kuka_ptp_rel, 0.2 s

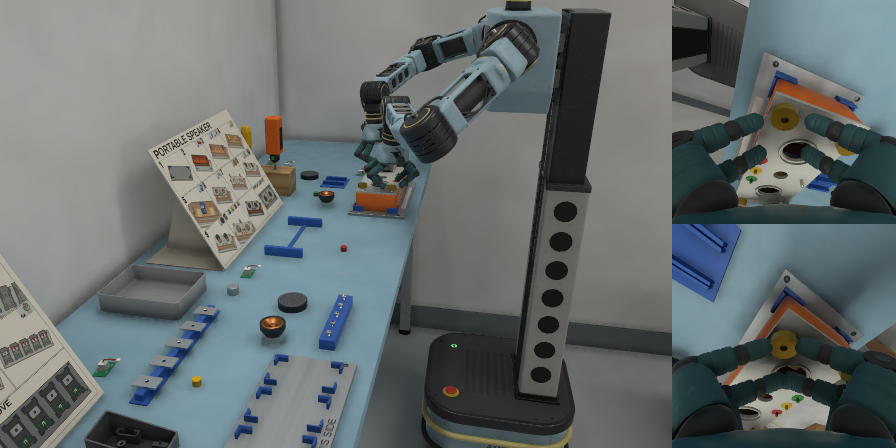R joints 71 37 -96 103 77 -72 -149, 404 -87 65, -8 11 -99, -80 -59 0, 18, tips 19 -17 108, 19 17 109, -19 5 107, -19 -5 107. L joints 45 45 -76 124 -127 83 96, 342 96 68, 5 -13 -99, 93 37 0, 35, tips 19 26 110, 19 -26 110, -19 -25 109, -19 25 110. Torso joints 756. Base. Camera 149 1610 597, 20 -90 -39, -98 -22 -1

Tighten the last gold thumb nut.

R: GRIP(3.5)
L: PTP_REL {A1 -3.66, A2 -1.37, A3 3.09, A4 -0.06, A5 -4.59, A6 3.73, A7 22.56}
L: GRIP(34.5)
